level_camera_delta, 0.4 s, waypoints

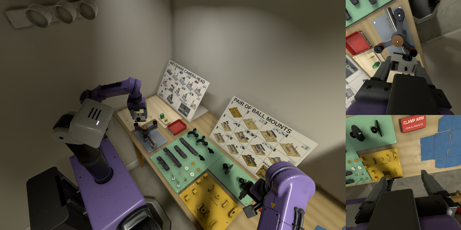R 261 583 152, 0 100 0, 61 0 -79, 94. L -207 650 657, 0 100 0, -100 0 -7, 63. Base. Camera 811, -1 70 71, 100 2 0

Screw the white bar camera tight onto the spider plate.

R500500500 L513497480500541499492 B500500500
